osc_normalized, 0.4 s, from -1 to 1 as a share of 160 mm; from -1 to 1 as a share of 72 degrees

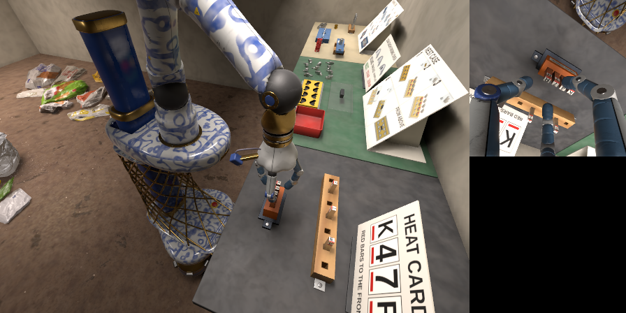R 474 -115 125, 10 -1 -99, -15 99 -3, 48, tips 0 -33 146, 27 16 147, -28 16 147. Base. Camera 548 -446 558, -35 61 -71, 87 49 -1

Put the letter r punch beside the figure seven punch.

[-0.116, 0.031, 0.302, -0.056, -0.253, 0.000, 0.14, 0.000, 0.000, 0.000, 0.000, 0.000, 0.000, 0.000, 0.000, 0.000, 0.000, 0.000, 0.000]
